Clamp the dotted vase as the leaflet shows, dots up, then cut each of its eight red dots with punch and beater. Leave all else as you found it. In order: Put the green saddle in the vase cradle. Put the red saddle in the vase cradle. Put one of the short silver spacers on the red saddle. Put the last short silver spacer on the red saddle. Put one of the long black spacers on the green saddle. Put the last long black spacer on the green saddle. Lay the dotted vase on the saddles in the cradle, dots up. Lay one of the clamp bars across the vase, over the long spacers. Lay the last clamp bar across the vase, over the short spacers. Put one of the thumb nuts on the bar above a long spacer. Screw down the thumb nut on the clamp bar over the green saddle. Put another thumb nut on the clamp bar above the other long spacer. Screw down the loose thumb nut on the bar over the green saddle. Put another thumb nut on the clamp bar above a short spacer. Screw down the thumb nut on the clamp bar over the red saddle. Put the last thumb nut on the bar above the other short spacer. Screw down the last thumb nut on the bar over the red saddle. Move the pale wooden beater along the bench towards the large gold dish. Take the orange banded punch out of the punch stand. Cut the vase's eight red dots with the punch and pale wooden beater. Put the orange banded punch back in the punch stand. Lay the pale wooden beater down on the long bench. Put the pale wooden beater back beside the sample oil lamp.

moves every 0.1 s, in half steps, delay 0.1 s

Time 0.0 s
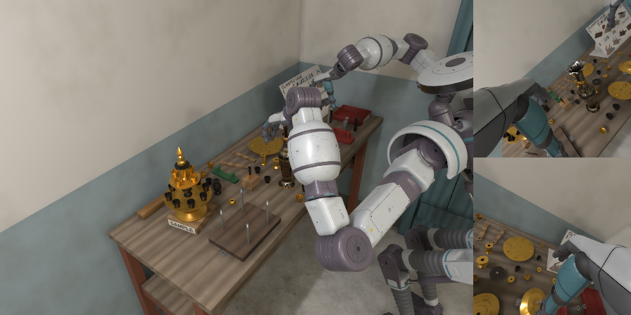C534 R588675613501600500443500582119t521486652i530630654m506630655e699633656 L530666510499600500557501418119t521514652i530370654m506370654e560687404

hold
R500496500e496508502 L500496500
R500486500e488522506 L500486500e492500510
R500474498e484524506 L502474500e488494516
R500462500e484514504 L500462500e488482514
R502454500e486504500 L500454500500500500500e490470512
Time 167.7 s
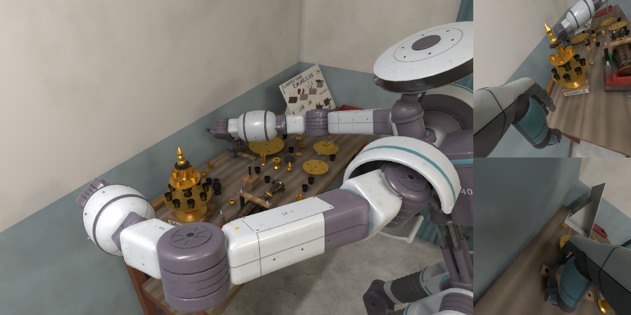C534 R484745619502600503560496580005t524539633i527574635m509554582e576675564 L404697449500600500501500400043t521474653i530411655m505410655e474619342

R481476460498466498500
R479474452498464500500
R479472442498462500500m500501499e533494525
R481472440498462498500
R483470436498460498500
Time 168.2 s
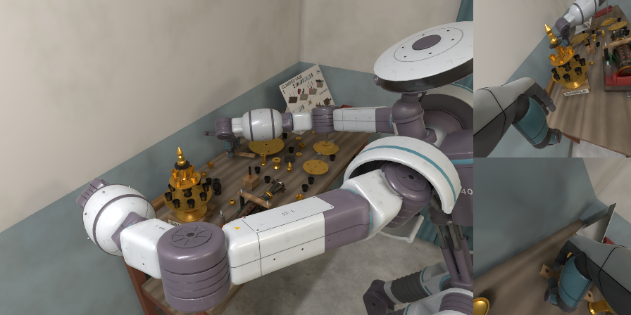C534 R479738607502600503532497595005t524539633i527574635m509555579e583675570 L404697449500600500501500400043t521474653i530411655m505410655e474618342

R487472434498460500500
R489470432496462500500
R491470432496462500500e524490519
R492470428496462500500e522488520
R494470428498462500500e522490518
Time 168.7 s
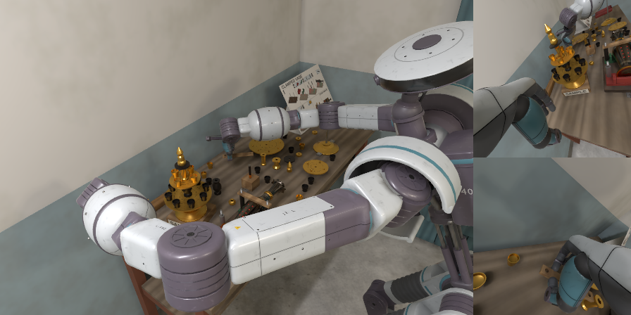C534 R476730589502600502496498600006t524539633i527574635m509555579e590674575 L404697449500600500501500400043t521474653i530411655m505410655e474618342

R496470428498462500500e520490516
R496470430498462500500
R498472428496462500500
R500474426496462500500
R502474426496462500500
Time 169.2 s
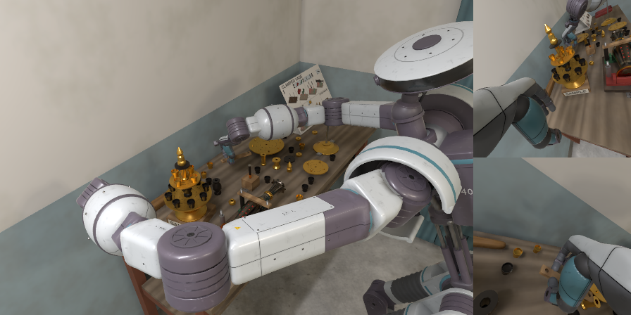C534 R475724572501600502465499594006t524539633i527574635m509555579e596671578 L404697449500600500501500400043t521474653i530411655m505410655e474618342

R502474426498460500500e512488512
R502476426498460500500e510488510
R504476426496462500500e510488508
R506476426496462500500e510490508
R508478426498462500500e508490508
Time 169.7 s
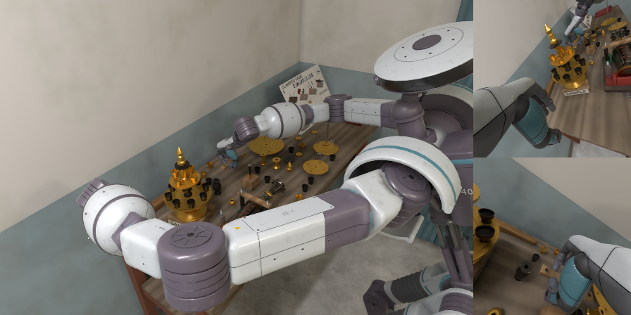C534 R476716550501600501431500573006t524539633i527574635m509555579e599669581 L404697449500600500501500400043t521474653i530411655m505410655e474618342

R508482426498462502500e506494506
R506480426498462502500
R508482426498462500500
R508482426498460500500
R510482426496460500500
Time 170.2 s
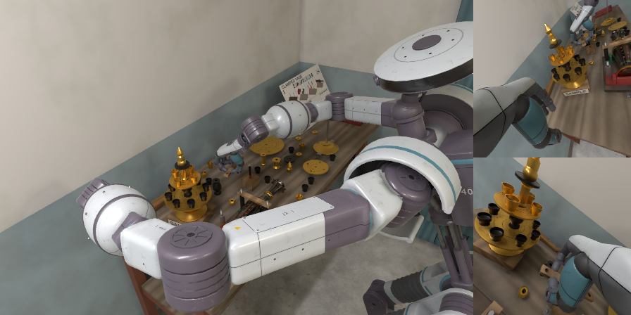C534 R478712532500600501412499548006t524539633i527574635m509555579e600667582 L404697449500600500501500400043t521474653i530411655m505410655e474619342

R510484426496462500500e496490500
R510486426498462502500e494490500
R510488426498462502500e492492498
R512490428498462500500
R512488430498462500500
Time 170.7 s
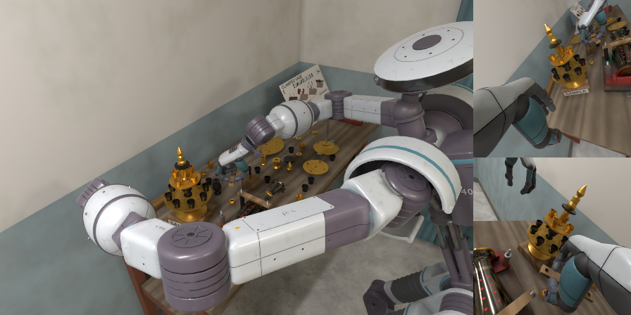C534 R481708512499600500401499513006t524539633i527574635m509555579e598665582 L404697449500600500501500400043t521474653i530411655m505410655e474618342

R512492430498462500500
R512494430498460500500
R512496430498460500500
R512498430498462502500
R513498432498462502500e478494490
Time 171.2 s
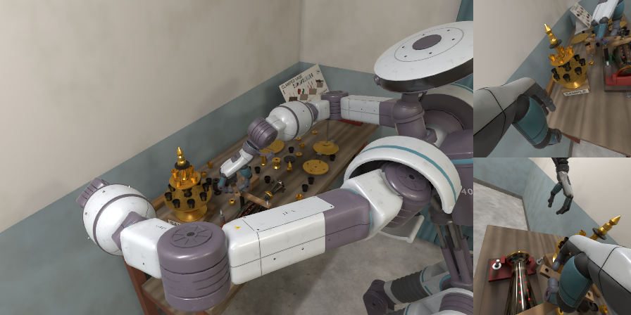C534 R485706493499600499403499477006t524539633i527574635m509555579e594664580 L404697449500600500501500400043t521474653i530411655m505410655e474618342

R513500434500462500500
R513502436500462500500
R513504438500462500500
R511506442498462500500
R511508444498462500500
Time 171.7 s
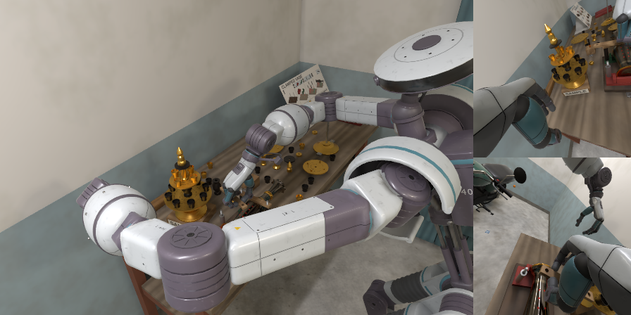C534 R489706476498600499416498445006t524539633i527574635m509555579e587664577 L404697449500600500501500400043t521474653i530411655m505410655e474619342

R509510452500464502500
R507512464500468502500
R504516480500478500500
R502518492498488498500e496504496
R502512498
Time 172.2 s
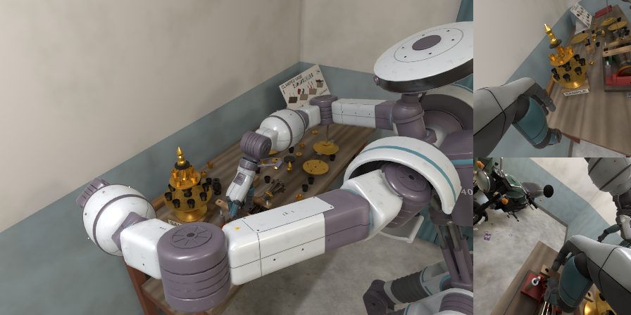C534 R491709464498600498437497422006t524539633i527574635m509555579e582665572 L404697449500600500501500400043t521474653i530411655m505410655e474618342

hold
R500500500500500500500
hold
R498502500
R498514502500502502500
R500524504498504504500
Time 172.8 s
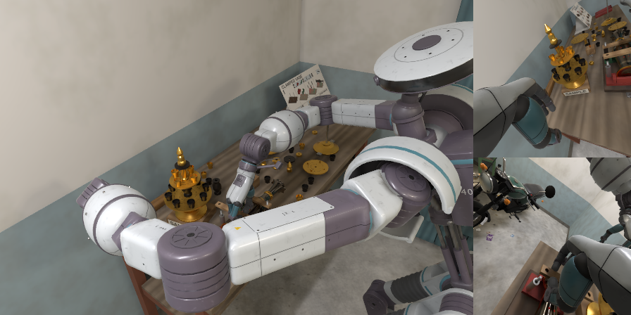C534 R491711464498600497438497422006t524539633i527574635m509555579e581665572 L404697449500600500501500400043t521474653i530411655m505410655e474619342

R500526504498506504500t502507498
R500522502498504502500
R500518500498502502500
R500516500
R500514500
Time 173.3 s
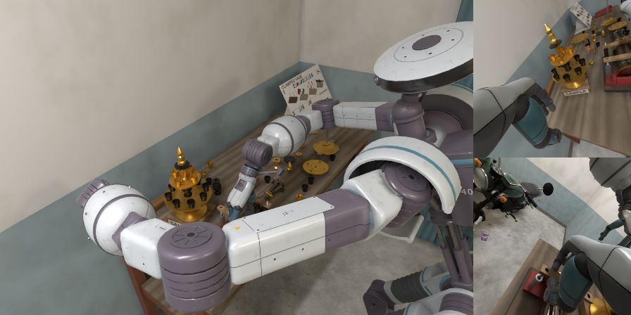C534 R490717465496600496436494424006t525539633i527574635m509555579e584670572 L404697449500600500501500400043t521474653i530411655m505410655e474619342

R500512500
hold
hold
hold
R500502500
R500508500
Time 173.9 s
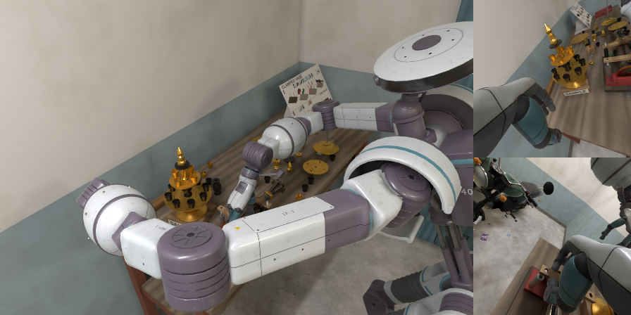C534 R490719465496600496436494424006t525539633i527574635m509555579e585671572 L404697449500600500501500400043t521474653i530411655m505410655e474619342

R500512502
R500510502
R500508500
R500510500
R500512500
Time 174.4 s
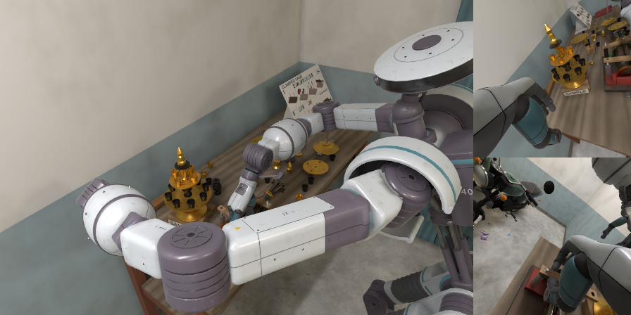C534 R490721465496600496436494424006t525539633i527574635m509555579e585673572 L404697449500600500501500400043t521474653i530411655m505410655e474619342

R500512502
R500510502
R500500500
hold
Rt500507498i501492496
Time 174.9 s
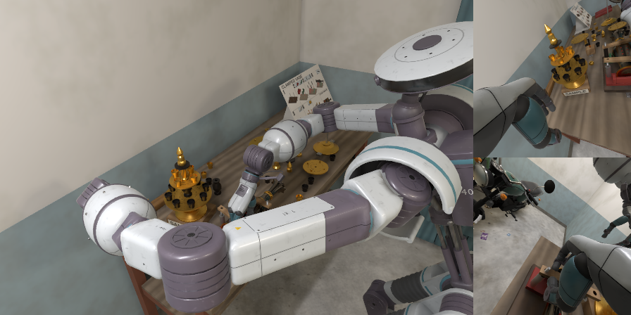C534 R491722464496600496436494424005t525539633i527574635m509555579e585673572 L404697449500600500501500400043t521474653i530411655m505410655e474619342

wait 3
R498500502
hold
R500500502502498502500
hold
R502502504502498502500
